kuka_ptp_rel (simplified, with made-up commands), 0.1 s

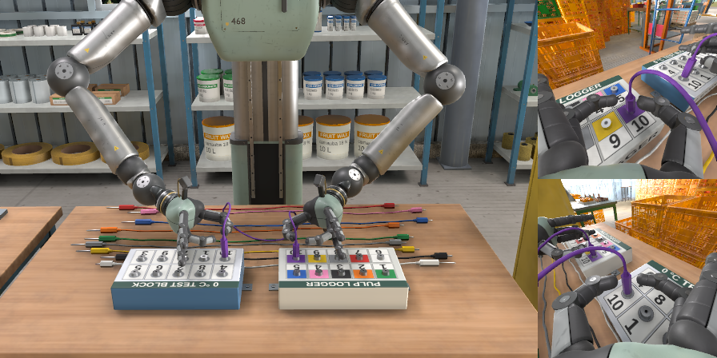R joints 43 48 -105 90 31 11 144, 526 -78 108, 58 78 -24, 81 -59 1, 24, tips 0 -22 129, 23 102 129, 0 20 130, -23 102 129. L joints 37 43 -108 94 50 -11 135, 524 91 97, 82 -52 -25, -56 -82 -12, 24, tips 0 22 129, 23 -103 129, 0 -20 130, -23 -98 133. Torso joints 881. Base. Camera 1563 67 671, -92 -3 -38, -3 100 -2

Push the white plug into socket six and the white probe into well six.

R: PTP_REL {A1 2.79, A2 3.81, A3 -1.40, A4 4.77, A5 -2.51, A6 -1.79, A7 -0.97}
R: GRIP(24.2)
L: PTP_REL {A1 2.02, A2 4.00, A3 -0.90, A4 5.42, A5 -2.25, A6 -1.39, A7 -1.41}
L: GRIP(24.7)
L: SET_ring({ring_x 0.0, ring_y -1.1, ring_z -2.0})
SET_torso({t1 -0.9})
